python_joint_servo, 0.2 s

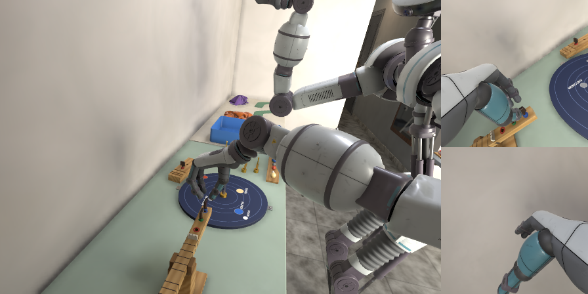R joints 76 12 -5 128 11 -94 97, 704 -168 790, 76 65 -6, 65 -76 5, 119, tips 21 -14 152, 30 130 154, 6 130 155. L joints 40 73 -32 119 46 -57 41, 632 392 199, 6 -1 -100, -100 7 -6, 12, tips 21 -41 154, 34 -74 155, 9 -74 155. Torso joints 513. Base. Camera 484 997 624, 18 -90 -41, -97 -24 10
right.servo_j([1.319, 0.204, -0.084, 2.239, 0.188, -1.648, 1.690])
right.gripper.move(0.119)
right.move_thumb(0.021, -0.014, 0.152)
right.move_index(0.030, 0.130, 0.154)
right.move_middle(0.006, 0.130, 0.155)
left.servo_j([0.702, 1.268, -0.562, 2.084, 0.808, -0.997, 0.717])
left.gripper.move(0.012)
left.move_thumb(0.021, -0.041, 0.154)
left.move_index(0.034, -0.074, 0.155)
left.move_middle(0.009, -0.074, 0.155)
torso.move(0.513)
base.move(0.000, 0.000, 0.000)

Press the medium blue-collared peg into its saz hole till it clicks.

left.servo_j([0.700, 1.267, -0.563, 2.082, 0.805, -0.995, 0.718])
left.gripper.move(0.002)
left.move_thumb(0.021, -0.047, 0.153)
left.move_index(0.034, -0.068, 0.155)
left.move_middle(0.009, -0.068, 0.155)
